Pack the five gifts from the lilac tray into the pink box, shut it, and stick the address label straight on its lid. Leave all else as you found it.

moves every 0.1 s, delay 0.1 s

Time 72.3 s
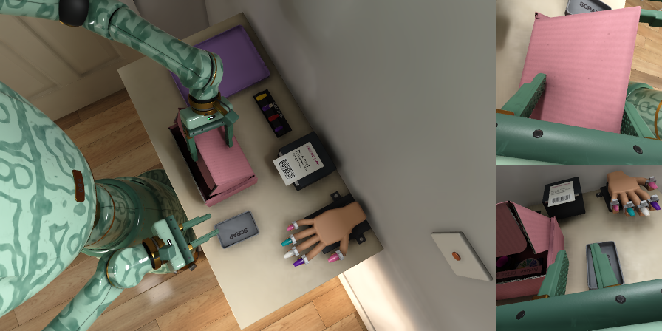C577 R481694259578546542548499412030e393650184 L479693305506584446414477455084e413638368

R505499490488482511500 L494514497506501489500
R505498496488480509500 L494514497505501491500
R506497496489479509500 L495513497504500493500
R507497496489479509500 L494513497503500494500
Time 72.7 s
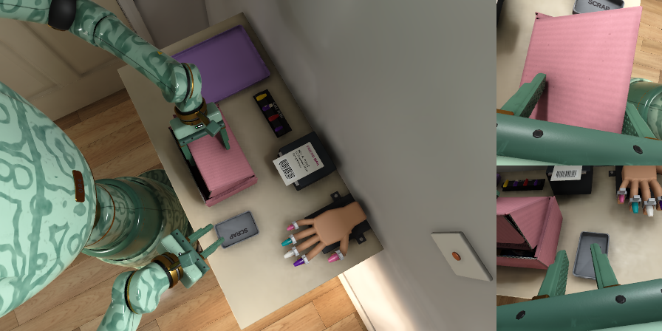C577 R483693255558564550569494428030e417641166 L477697304521586454411497454085e406642368

R507498495489480509500 L494513497502501496504
R506498495489480509500 L494512497
R506497494489480509500 L495510498499500504500
R507496494489480509500 L496509498
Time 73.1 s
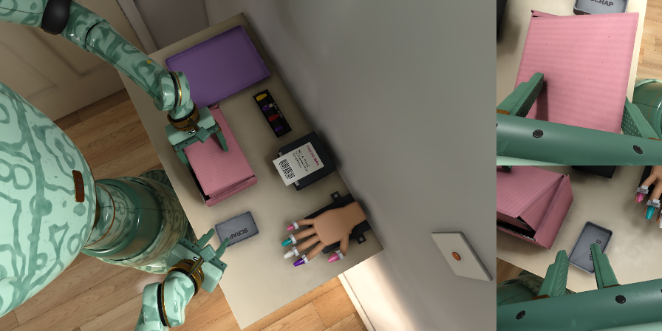C577 R485692253533578552588494453030e439629161 L476700303527586456411505454091e401644367

R507496494490481508500
R505497496492486507500
R504498497494491505500
R503499499497495503500
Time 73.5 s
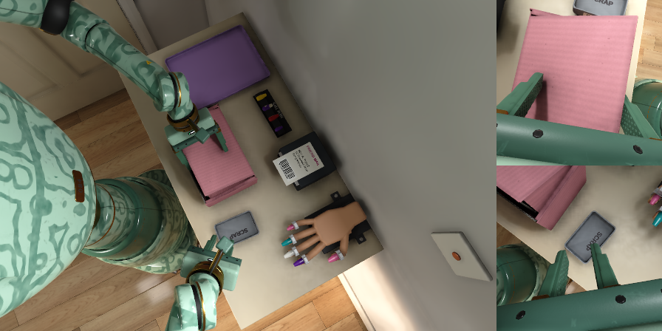C577 R487690251513587547597499475030e452621162 L476700303527586457411505454092e401644367

hold
hold
hold
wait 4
L494508498498500505509
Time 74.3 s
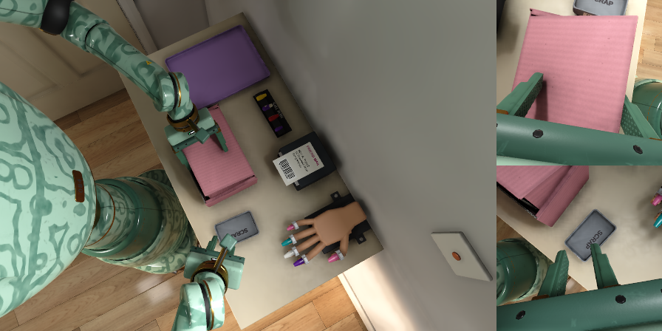C577 R487690251510588546598500478030e454620163 L476700303527586457411505454092e401644367

L492510496498500506516
L493510496499500503500
L493511497501500499500
L494513497502501498500
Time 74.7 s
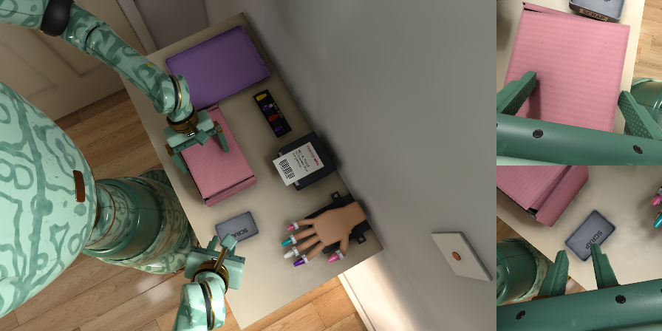C577 R487690251510588546597501478030e454620163 L474703302525586456411503454108e400644367

R501500501500499499500 L496514498501501499500
R505501505499498496500 L498510499500500500500
R510503510497496493503 L498507499
R517505518495494489500 L498500499
